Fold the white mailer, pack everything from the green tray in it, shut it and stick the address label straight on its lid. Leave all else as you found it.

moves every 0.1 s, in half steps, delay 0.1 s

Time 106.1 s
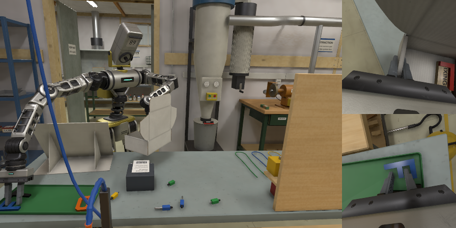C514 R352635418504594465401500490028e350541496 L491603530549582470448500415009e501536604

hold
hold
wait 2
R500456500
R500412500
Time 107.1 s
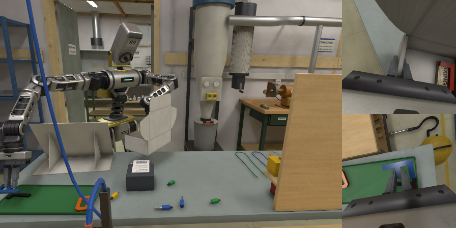C514 R353611419504594465401500487013e337529503 L491603530549582470448501415009e501536604

R577432536500464500500e470484527
R599454547501454498500
R612468553501448498500
R617474557500446500500
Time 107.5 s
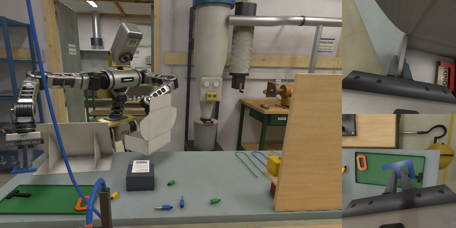C514 R368599426512594467406500465013e333526507 L491603530549582470448500415009e501536604

R617476560500444500500
R615476559501444498500
R615476559503446500500
R615476559502446501500
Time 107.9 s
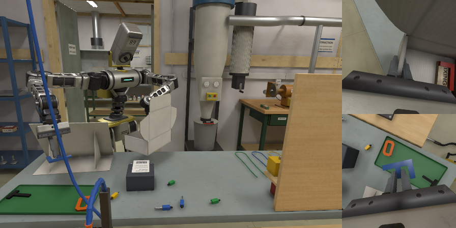C514 R396592440525594476432500427013e335527505 L491603530549582470448500415009e501536604

R614476557500446500500
R613474559501446498500
R610476565501444498500
R608480571500442500500
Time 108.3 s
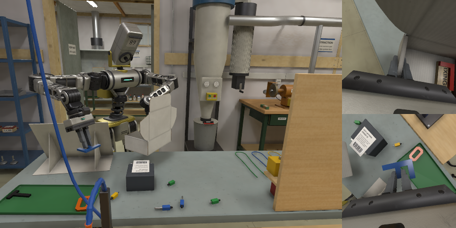C514 R420587453532594489467500406013e344531499 L491603530549582470448500415009e501536604

R601486578500442500500
R593488582500442500500e556514471
R585492588501440498500e558510475
R579496593501440498500e558512478
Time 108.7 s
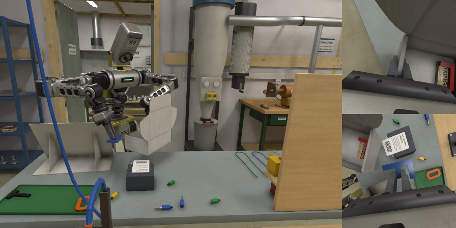C514 R439584468534594501505500400013e353534494 L491603530549582470448500415009e501536604

R572502598500440500500e564514481
R569502598500440500500e570514483
R567500597500440500500e577512484
R566502595500440500500e586516489
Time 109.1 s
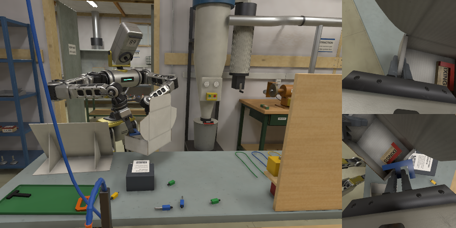C514 R455584489530594516548500412013e367537489 L491603530549582470448500415009e501535604

R564502591500444500500e589516494
R558504583501450498500e587512500
R539510556501466498500
R521516528501482498500
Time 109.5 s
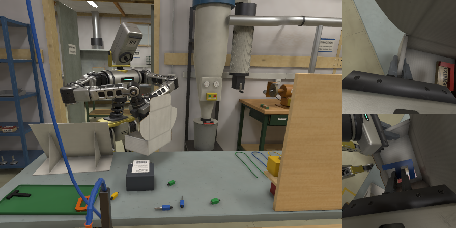C514 R469585509520594527580500440013e386540488 L491603530549582470448500415009e501536604

R508534512500492500500
R505552507500496500500
R502578504
R500592500
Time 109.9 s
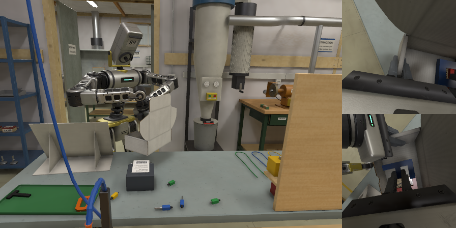C514 R472594513518594530586500448013e391545489 L491603530549582470448500415009e501536604

R500578500
R500550500500500500515
R500524500498500499511
hold
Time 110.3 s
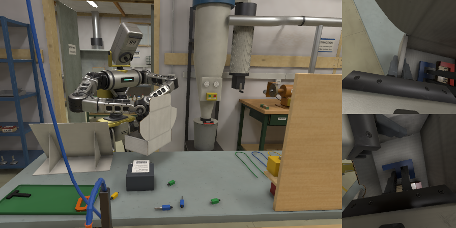C514 R472608513518594530586500448026e391549490 L491603530549582470448500415009e501536604

R498500499
hold
R500500500
hold
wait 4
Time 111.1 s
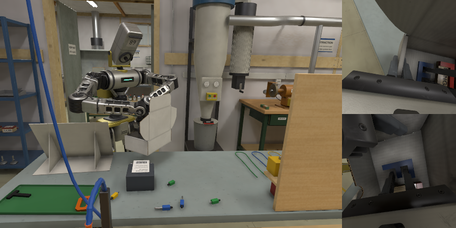C514 R472609513518594529585500448024e390550490 L491603530549582470448500415009e501536604

hold
R499454502e500476494
R497410500e499462492
R498396499e496460492
R497408497502502501500e502464494
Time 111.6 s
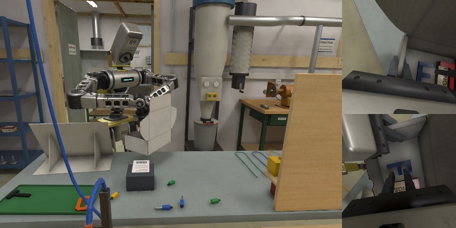C514 R472596513518594529585499448024e390545489 L491603530549582470448500415009e501535604

R495432490502508501500
R487460481500514503500
R478482468500524503500
R468490454502536504500
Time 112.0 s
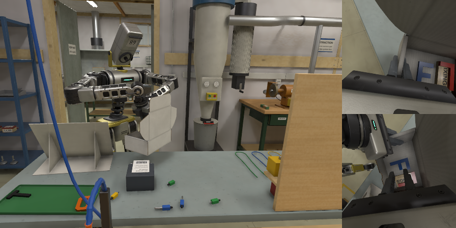C514 R469583509520594527579501439024e386539488 L491603530549582470448500415009e501536604

R457498440502548504500
R449500428500556506500
R445502422500560506500
R444502424500560506500
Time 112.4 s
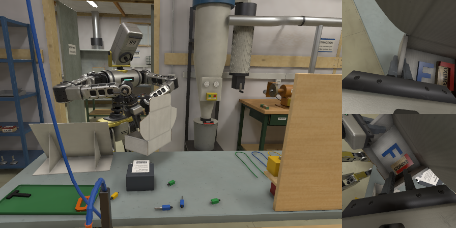C514 R459583494526595519549504413024e373537488 L491603530549582470448500415009e501536604

R444502424500560506500
R445500422500560506500
R445502422502558504500
R445504422500558506500
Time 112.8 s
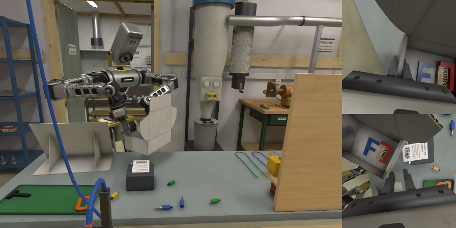C514 R448583480528596509511506401024e364536490 L491603530549582470448500415009e501536604

R447508423500560506500
R450514426500560506516
R453520426502560507500
R457522427502560507500
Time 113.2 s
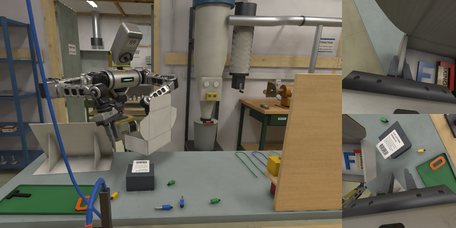C514 R436586461525597496461506408040e357535492 L491603530549582470448500415009e501536604

R461526428500560506500
R463532429500560506500e508498496
R465536431500558506500
R467536430499558504500
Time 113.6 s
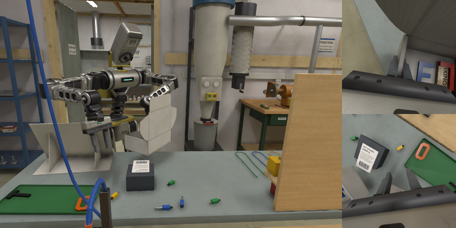C514 R428593445517598488425505434040e358535492 L491603530549582470448500415009e501535604

R465544431500560506500
R463552429500560506500
R461568428500552506500
R463584429499542504500
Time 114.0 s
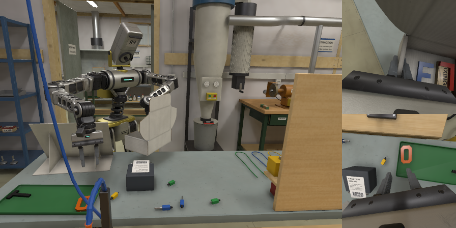C514 R421602432508598484405502468040e364538490 L491603530549582470448500415009e501535604

R465596439500526503500
R470598451
R483566470
R495526488497498500500
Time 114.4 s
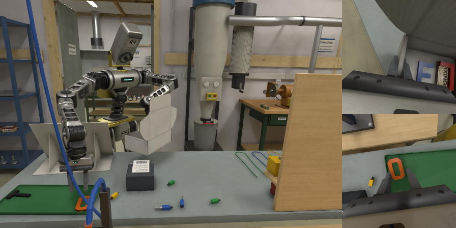C514 R414622420503599484401500484040e377547489 L491603530549582470448500415009e501535604

hold
hold
R502516501500500500460
R502532501
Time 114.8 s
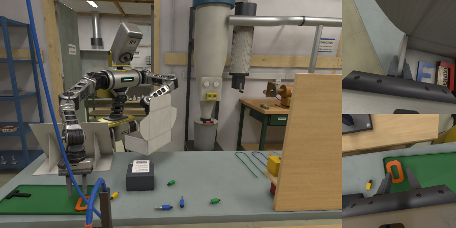C514 R414624419503598483401500483029e380549490 L491603530549582470448500415009e501535604

R502538501
R500536500
R500530500
R500524500
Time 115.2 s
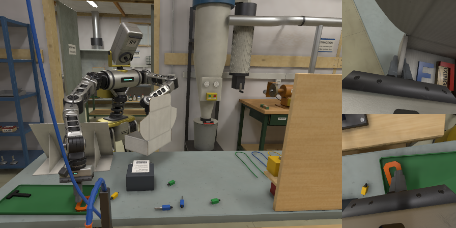C514 R414632419503598483401500483000e385554491 L491603530549582470448500415009e501535604

R500512500
R497504500
R490504499
R480504499
